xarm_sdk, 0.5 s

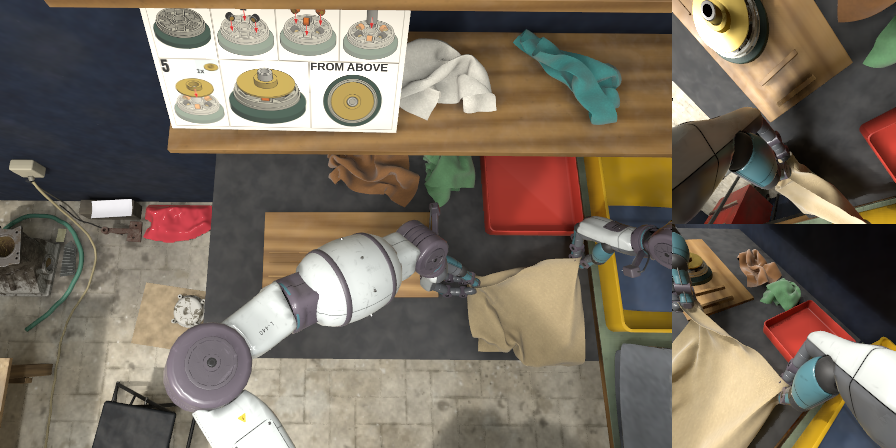R 766 -135 115, -35 -6 -94, 75 58 -32, 0, tips 16 50 153, 28 62 155, 6 63 155. L 666 106 117, -1 -91 -41, 25 -40 88, 0, tips 21 -52 152, 30 -67 155, 5 -65 154. Base. Camera 458 383 1209, 25 5 -97, 19 -98 0
right.set_servo_cartesian([766.3, -134.9, 115.1, -161.3, -9.0, 124.9])
right.set_gripper_position(0)
right.move_thumb(16.5, 49.7, 153.5)
right.move_index(28.2, 62.0, 154.6)
right.move_middle(5.8, 62.8, 155.3)
left.set_servo_cartesian([665.7, 106.2, 117.0, 114.8, 13.5, 5.5])
left.set_gripper_position(0)
left.move_thumb(20.9, -51.7, 152.3)
left.move_index(30.4, -66.5, 155.0)
left.move_middle(5.4, -64.5, 153.6)
base.move(0.0, 0.0, 0.0)

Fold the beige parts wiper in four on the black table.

right.set_servo_cartesian([774.8, -133.8, 112.4, -161.5, -8.7, 124.9])
right.move_thumb(23.5, 74.1, 144.6)
right.move_index(28.5, 45.8, 148.2)
right.move_middle(6.6, 53.9, 150.6)
left.set_servo_cartesian([673.9, 108.2, 116.1, 114.9, 13.4, 5.7])
left.move_thumb(22.5, -60.1, 149.4)
left.move_index(29.8, -58.9, 152.2)
left.move_middle(5.7, -62.7, 152.7)
base.move(0.2, -0.1, 0.0)
